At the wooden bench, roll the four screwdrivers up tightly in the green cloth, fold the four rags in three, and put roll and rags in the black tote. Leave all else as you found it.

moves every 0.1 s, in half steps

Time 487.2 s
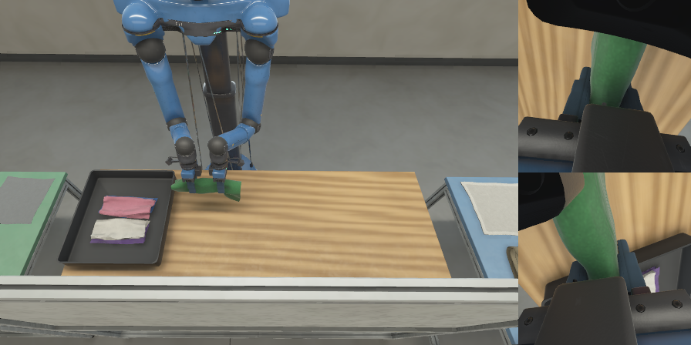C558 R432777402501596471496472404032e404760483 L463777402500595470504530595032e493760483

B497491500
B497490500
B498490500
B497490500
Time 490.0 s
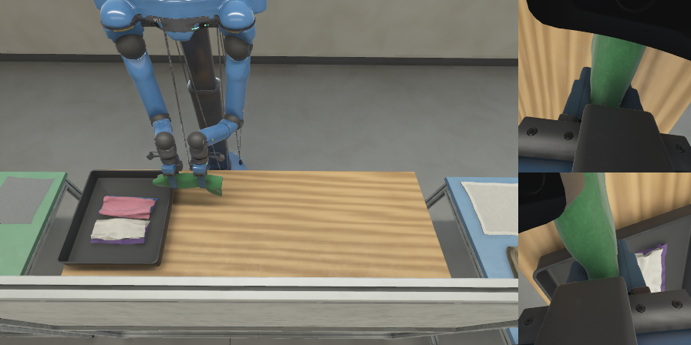C558 R411777408500596471496471404032e382760489 L442777409500595470504530595032e472760489

B497491500
B498491500
B498492500
B498493500
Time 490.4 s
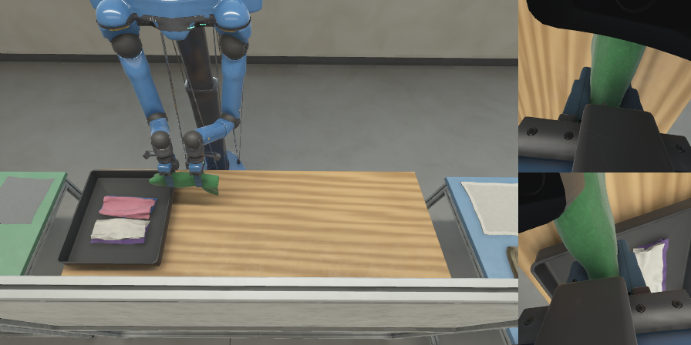C558 R407777410501596471496471404032e378760490 L438777410500595470504530595032e468760490

B498494500
B499495500
B499496500
hold
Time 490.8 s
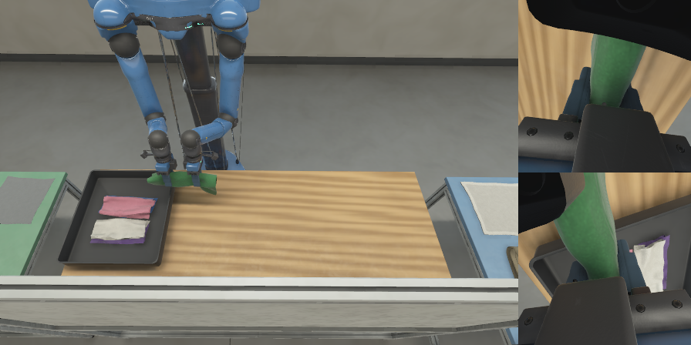C558 R404777410501596471496471404032e376760491 L436777410500595470504530595032e466760491

B499499500
hold
B500498500
B500497500
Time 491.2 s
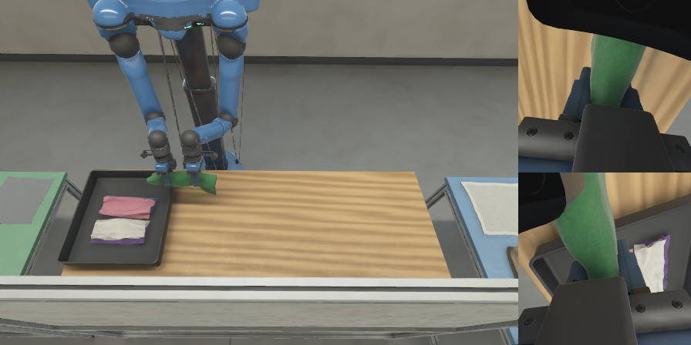C558 R404777410500596471496471404032e376760491 L435777411500595470504530595032e465760491

B499495500
B498494500
B498493500
B498493500
